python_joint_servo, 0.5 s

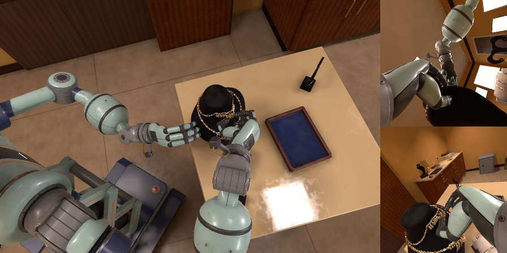R joints -11 70 40 119 82 -62 71, 496 -416 1171, 42 69 -59, 85 -53 -3, 9, tips 18 30 106, 18 63 107, 6 44 65, -10 42 58. L joints 65 -5 -93 94 -69 -39 83, 427 -339 1117, 72 -70 -3, 41 46 -79, 26, tips 15 -27 124, 21 -65 125, 4 -71 126, -13 -65 122. Torso joints 417. Camera 209 -522 1833, 29 26 -92, 51 -85 -8
right.servo_j([-0.185, 1.229, 0.695, 2.078, 1.426, -1.085, 1.236])
right.gripper.move(0.009)
right.move_thumb(0.018, 0.030, 0.106)
right.move_index(0.018, 0.063, 0.107)
right.move_middle(0.006, 0.044, 0.065)
right.move_ring(-0.010, 0.042, 0.058)
left.servo_j([1.130, -0.089, -1.618, 1.634, -1.213, -0.678, 1.443])
left.gripper.move(0.026)
left.move_thumb(0.015, -0.027, 0.124)
left.move_index(0.021, -0.065, 0.125)
left.move_middle(0.004, -0.071, 0.126)
left.move_ring(-0.013, -0.065, 0.122)
torso.move(0.417)

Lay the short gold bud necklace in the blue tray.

right.servo_j([-0.117, 1.575, 0.642, 2.150, 1.285, -1.292, 1.710])
right.gripper.move(0.000)
right.move_thumb(0.018, 0.033, 0.105)
right.move_index(0.019, 0.058, 0.105)
right.move_ring(-0.010, 0.041, 0.058)
left.servo_j([1.129, -0.089, -1.619, 1.632, -1.215, -0.676, 1.446])
left.gripper.move(0.012)
left.move_thumb(0.016, -0.030, 0.123)
left.move_index(0.021, -0.063, 0.124)
left.move_middle(0.004, -0.065, 0.124)
left.move_ring(-0.013, -0.064, 0.121)
